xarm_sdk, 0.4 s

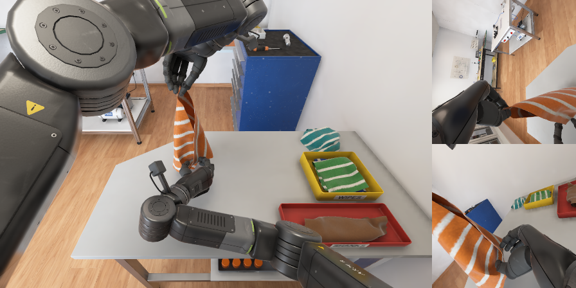R 494 67 132, 90 22 -38, 24 -97 0, 27, tips 15 26 124, 21 67 125, 4 68 125, -12 68 121, -28 71 109. L 550 91 347, -40 40 -83, -71 -71 0, 0, tips 16 -40 125, 17 -52 126, 5 -47 126, -13 -47 122, -27 -48 109. Base. Head 0 40. Camera 104 0 574, 73 0 -68, 0 -100 0
right.set_servo_cartesian([494.5, 66.8, 131.7, -179.8, -68.0, 13.8])
right.set_gripper_position(238)
right.move_thumb(14.9, 25.8, 124.3)
right.move_index(21.2, 67.4, 125.2)
right.move_middle(4.2, 68.0, 125.4)
right.move_ring(-12.4, 68.1, 121.3)
right.move_little(-27.6, 70.9, 109.4)
left.set_servo_cartesian([549.8, 91.2, 347.2, -179.9, 34.0, -44.8])
left.set_gripper_position(0)
left.move_thumb(16.5, -40.2, 124.6)
left.move_index(16.8, -51.8, 125.7)
left.move_middle(5.0, -47.2, 125.8)
left.move_ring(-12.6, -47.2, 121.6)
left.move_little(-27.3, -48.5, 108.9)
base.move(0.0, 0.0, 0.0)
head.move(0.1, 39.9)

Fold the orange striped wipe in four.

right.set_servo_cartesian([495.9, 63.9, 131.9, -179.9, -67.9, 13.9])
right.set_gripper_position(237)
right.move_thumb(15.0, 25.5, 124.4)
right.move_middle(4.1, 67.4, 125.4)
right.move_little(-27.5, 70.8, 109.4)
left.set_servo_cartesian([549.8, 91.0, 346.9, -179.8, 34.1, -44.8])
left.set_gripper_position(5)
left.move_thumb(17.3, -63.7, 114.5)
left.move_index(19.3, -36.4, 119.7)
left.move_middle(4.7, -40.6, 121.4)
left.move_ring(-12.6, -47.2, 121.7)
left.move_little(-27.2, -48.4, 108.9)
base.move(-0.1, 0.0, 0.0)
